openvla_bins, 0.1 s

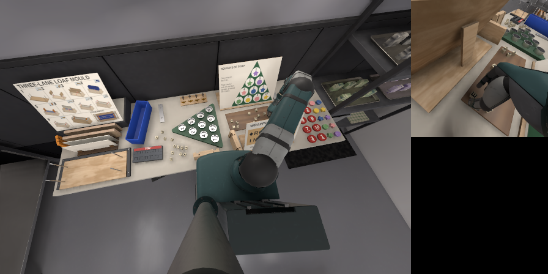R 478 -141 961, 34 58 74, -90 42 9, 19, tips 15 23 125, 15 71 126, 6 43 74. Base. Head -3 68. Camera 893, 0 -37 -93

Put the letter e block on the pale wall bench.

128 130 132 128 128 128 34 128 128 128 128 128 128 128 128 128 128 128 128 128 128
